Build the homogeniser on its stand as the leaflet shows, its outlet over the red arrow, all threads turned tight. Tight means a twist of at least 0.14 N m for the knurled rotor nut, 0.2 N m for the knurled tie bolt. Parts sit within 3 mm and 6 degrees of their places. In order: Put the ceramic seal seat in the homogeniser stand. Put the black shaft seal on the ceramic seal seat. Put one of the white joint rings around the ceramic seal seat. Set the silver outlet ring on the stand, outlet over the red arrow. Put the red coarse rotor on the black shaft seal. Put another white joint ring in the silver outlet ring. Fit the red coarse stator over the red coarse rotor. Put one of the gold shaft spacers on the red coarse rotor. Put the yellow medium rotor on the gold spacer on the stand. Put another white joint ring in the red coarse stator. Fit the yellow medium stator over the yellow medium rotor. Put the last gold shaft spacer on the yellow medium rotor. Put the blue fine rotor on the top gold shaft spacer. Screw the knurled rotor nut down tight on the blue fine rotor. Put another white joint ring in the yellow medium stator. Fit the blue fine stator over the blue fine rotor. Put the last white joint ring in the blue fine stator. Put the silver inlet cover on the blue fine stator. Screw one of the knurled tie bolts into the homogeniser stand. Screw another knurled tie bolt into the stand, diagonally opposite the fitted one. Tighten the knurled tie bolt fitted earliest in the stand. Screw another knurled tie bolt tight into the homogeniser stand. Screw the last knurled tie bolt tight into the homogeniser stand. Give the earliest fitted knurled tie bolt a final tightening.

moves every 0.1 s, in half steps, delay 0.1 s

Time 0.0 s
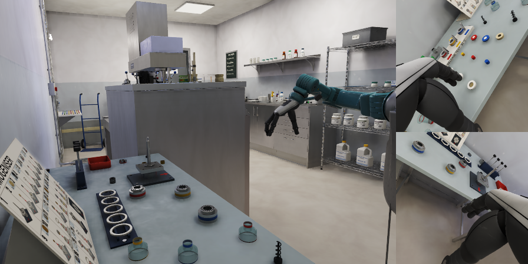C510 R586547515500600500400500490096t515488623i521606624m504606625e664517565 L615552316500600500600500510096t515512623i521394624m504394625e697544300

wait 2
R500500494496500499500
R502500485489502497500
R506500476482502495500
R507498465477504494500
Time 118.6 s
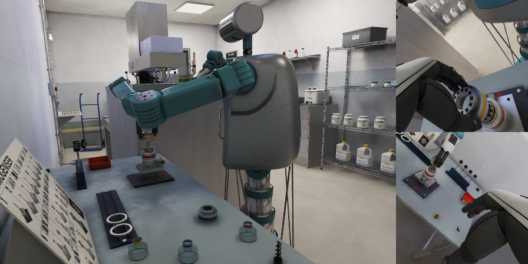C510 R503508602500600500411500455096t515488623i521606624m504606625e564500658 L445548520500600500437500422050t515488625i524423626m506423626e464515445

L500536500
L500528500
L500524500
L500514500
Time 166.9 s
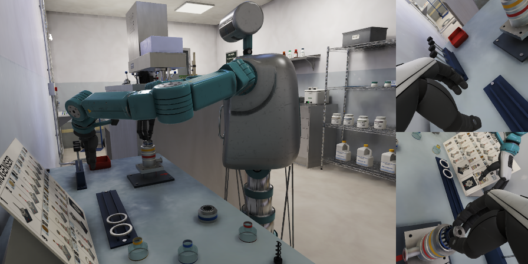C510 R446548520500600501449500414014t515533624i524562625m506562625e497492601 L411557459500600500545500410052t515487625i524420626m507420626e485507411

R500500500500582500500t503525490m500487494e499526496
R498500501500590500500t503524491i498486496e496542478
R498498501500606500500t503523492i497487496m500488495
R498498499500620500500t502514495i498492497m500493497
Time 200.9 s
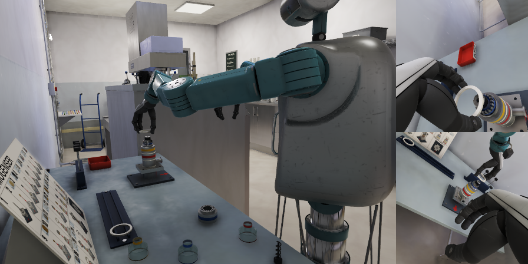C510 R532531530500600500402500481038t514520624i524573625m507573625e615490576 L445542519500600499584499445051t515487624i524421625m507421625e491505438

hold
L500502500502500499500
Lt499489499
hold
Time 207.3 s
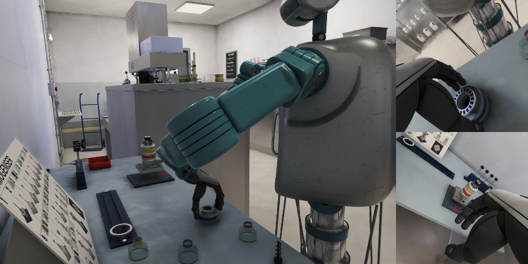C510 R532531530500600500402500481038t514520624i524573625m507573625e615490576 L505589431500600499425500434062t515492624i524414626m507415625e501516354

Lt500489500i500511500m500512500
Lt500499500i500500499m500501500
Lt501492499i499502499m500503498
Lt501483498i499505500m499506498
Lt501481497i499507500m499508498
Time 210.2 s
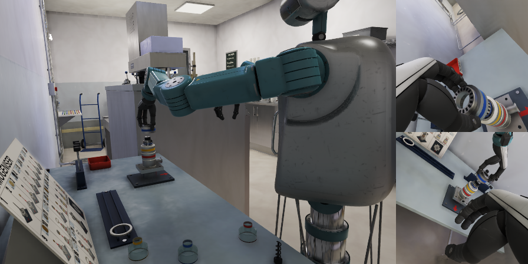C510 R532531530500600500402500481038t514520624i524573625m507573625e615490576 L447538519501600500566499425050t515486624i524420625m506421625e488504433

L497508503501498502500
hold
hold
hold
L498518499500498500500
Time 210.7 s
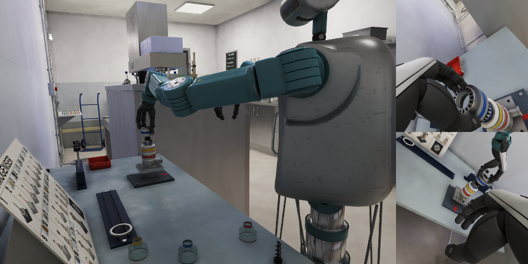C510 R531531530500600500402500481038t514520624i524573625m507573625e615490576 L446540520500600500568500427050t515486624i524420625m506421625e489504436

L495536497500496500500
L498542499
L499536498
L500530500
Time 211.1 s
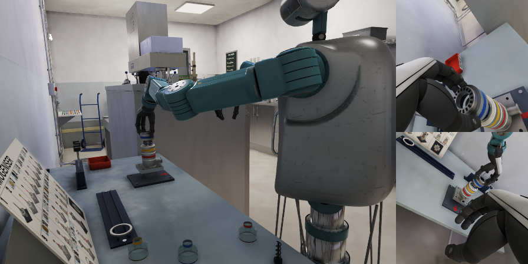C510 R531531530500600500402500481038t514520624i524573625m507573625e615490576 L445547520500600500569500428050t515486624i524420625m506421625e490508435

L500526500
L500514500
hold
hold
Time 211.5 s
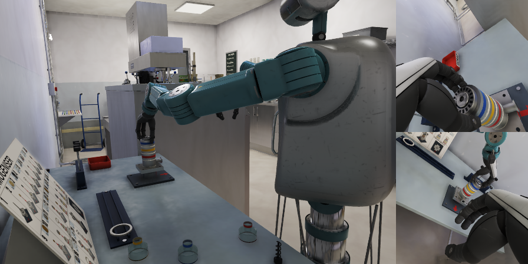C510 R532531530500600500402500481038t514520624i524573625m507573625e615490576 L445551520500600500569500428050t515486624i524420625m506421625e491510435

L502500499
L502502499t500485498i500508499m500508498
Lt500495500i500503500m500503500
Lt500501500i500499500m500499500
Lt500501500i500498500
Lt500501500i500498500m500498500
Lt500502500i500498500m500498500
Lt500506500i500495500m500494500
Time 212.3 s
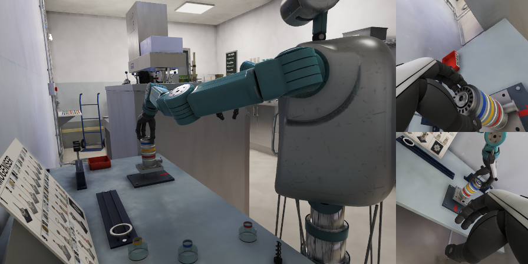C510 R532531530500600500402500481038t514520624i524573625m507573625e615490576 L445552519500600500569500428055t514488625i524418625m506418626e491510435

Lt501509500i500491500m500490500
Li500493500m500493500
hold
hold
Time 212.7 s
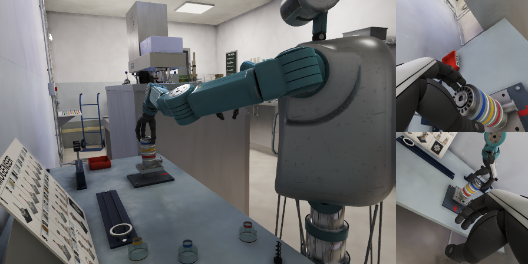C510 R532531530500600500402500481038t514520624i524573625m507573625e615490576 L445552519500600500569500428072t515497625i524410625m506410626e491510435

hold
L500494500
L500474500e495482495
L499452498t500501500i500499500m500498500
L501444489500496500500
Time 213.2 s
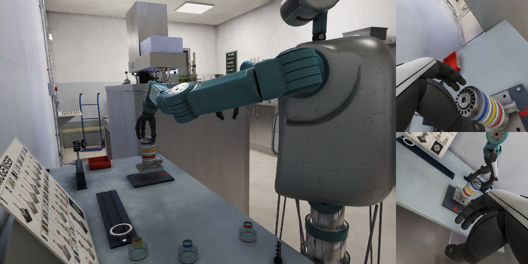C510 R532531530500600500402500481038t514520624i524573625m507573625e615490576 L445548519500600500569500428072t515497625i524410625m506410626e490509435

L501454475500490500500i500499500
L501472444500480500500
L500488413500472500500
L500504390499464498500
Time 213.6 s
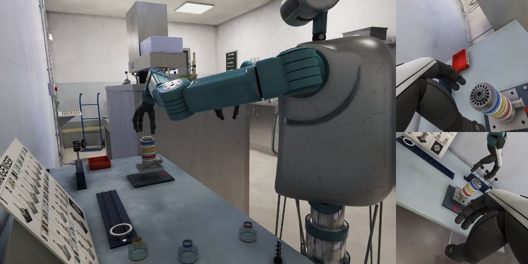C510 R532531530499600500402499481038t514520624i524573625m507573625e615490576 L445540511499600500576501435075t515498625i524409625m506408626e487506429

L500514377499460498500
L502522375499458498500e489520397
L500528375500458500500
L500532377498458499500
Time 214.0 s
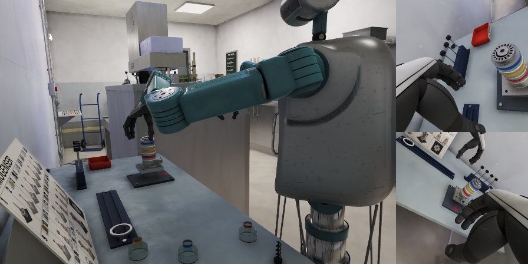C510 R532531530499600500402499481038t514520624i524573625m507573625e616490576 L445544483499600501593501463075t515498625i524409625m506408626e483512403

L500536377498458499500
L501538379499460498500
L501542379499460498500
L501546381498460499500
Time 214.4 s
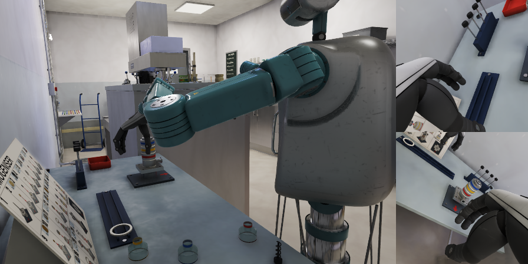C510 R532531530499600500402499481038t514520624i524573625m507573625e616490576 L445551458500600501600500491075t515498625i524409625m506408626e486516384

L500550384498460499500e525496420
L501554385499462498500
L501556387500462500500
L500562392498462501500
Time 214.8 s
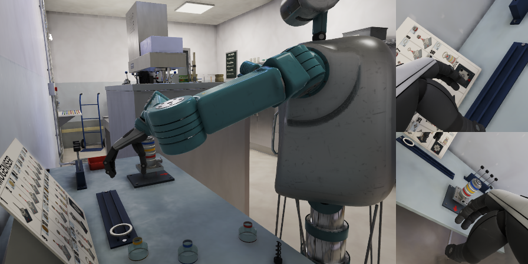C510 R532531530499600500402499481038t514520624i524573625m507573625e616490576 L446562434500600501598500519075t515498625i524409625m506408626e492515368

L500568398498466499500
L501578408499470498500
L501580425500474500500
L501570452500484500500
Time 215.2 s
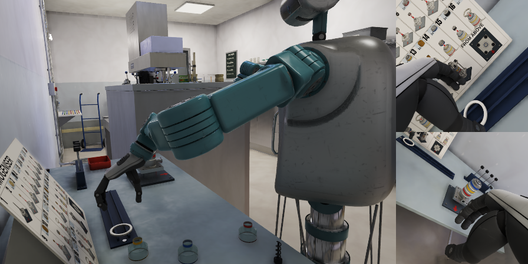C510 R532531530499600500402499481038t514520624i524573625m507573625e616490576 L446578414500600500591500541075t515498625i524409625m506408626e498515359

L500552477500492500500
L500528492
L499510498
hold
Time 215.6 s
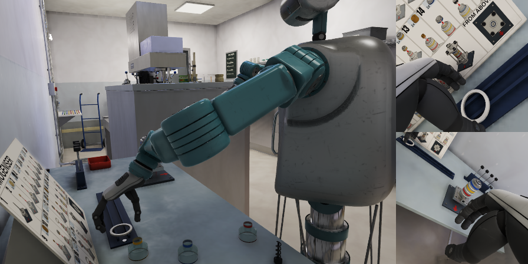C510 R532531530500600500402500481038t514520624i524573625m507573625e615490576 L446585411500600500590500544075t515498625i524409625m506408626e499517358

hold
L501510502t500498500i500503500m500503500
L501522504498500501500t500496500i500505500m500505500
L501524504t500496500
L501520502t500494500i500506500m500507500
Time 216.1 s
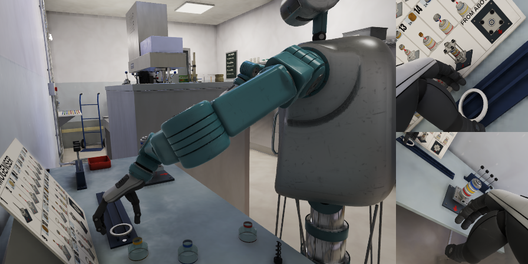C510 R532531530499600500402500481038t514520624i524573625m507573625e615490576 L446587412500600500590500544071t515496625i524411625m506410626e499518359

L500512500t500490500i500510500m500510500
Lt500489500i500512500m500512500
Lt500489500i500505500m500505500
Lt500500499i499500500m500500499
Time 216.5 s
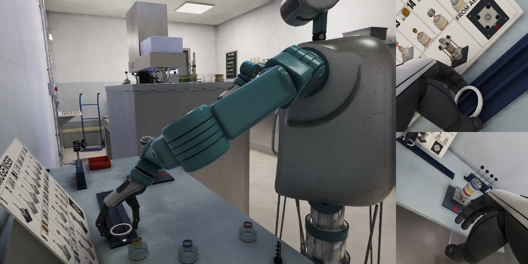C510 R532531530500600500402500481038t514520624i524573625m507573625e615490576 L446590412500600499590500544052t515488625i524422626m506421626e499519360

Lt500496500i499501500m500502499
Lt500492499i499505499m500505498
Lt501490499
L500496500t501489499i500506499m500506499
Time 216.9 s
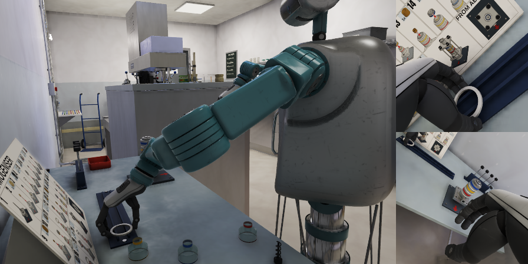C510 R532531530500600500402500481038t514520624i524573625m507573625e615490576 L446590412500600499590500544052t515488624i524422625m506421625e499519360

L499478504500502500500t501489499
L500456515500504500500e491480498
L501438539500508500500
L500432566500514500500
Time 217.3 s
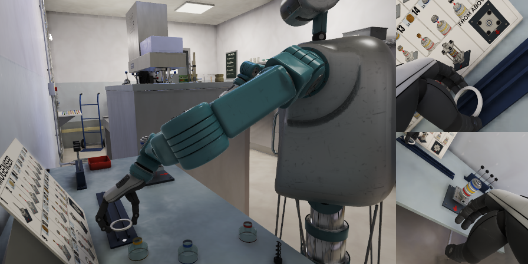C510 R532531530500600500402500481038t514520624i524573625m507573625e615490576 L446585413500600499590500543051t515488624i524422625m506421625e498517360

L499432592500518500500
L499434604500520500500
L500436608500522500500
L498440611500524500500
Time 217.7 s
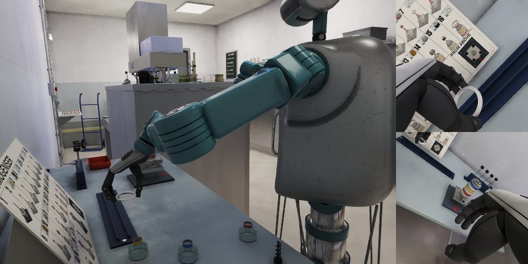C510 R532531530500600500402500481038t514520624i524573625m507573625e615490576 L446571430499600500595501532051t515488624i524422625m506421625e493518369

L499444613500524500500e468496584
L499446615500524500500
L499448615500524500500
L500450616502524499500
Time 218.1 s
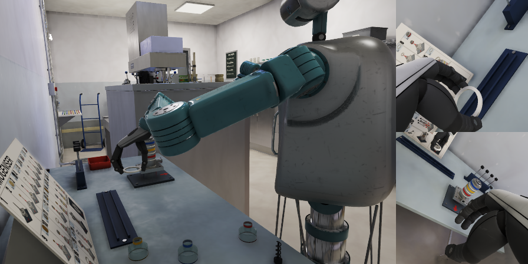C510 R532531530500600500402500481038t514520624i524573625m507573625e615490576 L445559454500600499599501515051t515488624i524422625m506421625e486518386

L500452616502526499500
L500454618500526500500
L500458618501524502500
L499460621501524502500e507466598
